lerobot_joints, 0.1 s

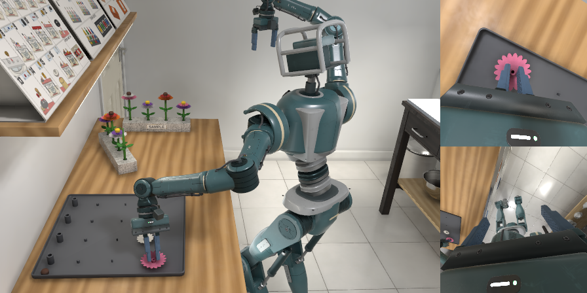R joints 160 15 -131 67 -26 108 -143, 395 -132 485, 0 0 -100, 0 -100 0, 110. L joints 91 128 -107 92 -117 90 124, 6 712 29, -45 21 -87, 42 91 0, 15. Torso joints 387. Base. Camera -841 1236 899, 66 -61 -45, -66 -75 4
{"right_j1.pos": 159.8, "right_j2.pos": 14.9, "right_j3.pos": -130.9, "right_j4.pos": 67.1, "right_j5.pos": -26.1, "right_j6.pos": 108.2, "right_j7.pos": -142.8, "right_grip.pos": 100, "left_j1.pos": 90.9, "left_j2.pos": 127.7, "left_j3.pos": -106.9, "left_j4.pos": 92.3, "left_j5.pos": -116.8, "left_j6.pos": 89.9, "left_j7.pos": 124.0, "left_grip.pos": 14, "t1.pos": 386.7, "forward.pos": 0.0, "left.pos": 0.0, "turn_left.pos": 0.0}

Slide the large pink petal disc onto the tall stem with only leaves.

{"right_j1.pos": 159.8, "right_j2.pos": 14.8, "right_j3.pos": -130.9, "right_j4.pos": 66.9, "right_j5.pos": -26.1, "right_j6.pos": 108.3, "right_j7.pos": -142.8, "right_grip.pos": 100, "left_j1.pos": 91.4, "left_j2.pos": 127.7, "left_j3.pos": -107.0, "left_j4.pos": 92.3, "left_j5.pos": -117.1, "left_j6.pos": 90.2, "left_j7.pos": 123.8, "left_grip.pos": 0, "t1.pos": 386.2, "forward.pos": 0.1, "left.pos": 0.0, "turn_left.pos": 0.0}
